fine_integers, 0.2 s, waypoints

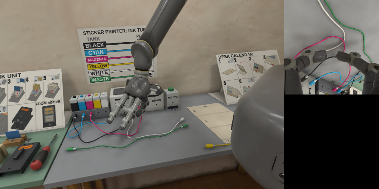R 570 -47 75, 8 19 -98, -20 96 17, 19, tips 0 -22 157, 30 122 159, 0 20 160, -30 125 157. Base. Camera 122 332 405, 67 -64 -36, -71 -71 -6
56975,-4704,7514,-2961,30125,2828,1870,0,-2188,15750,3034,12221,15932,0,2013,15974,-3034,12490,15679,0,0,0

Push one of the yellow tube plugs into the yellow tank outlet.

51132,-7272,7396,-5244,30300,2485,1905,0,-2172,15755,3034,12461,15758,0,2023,15966,-3034,12518,15695,2,0,-2
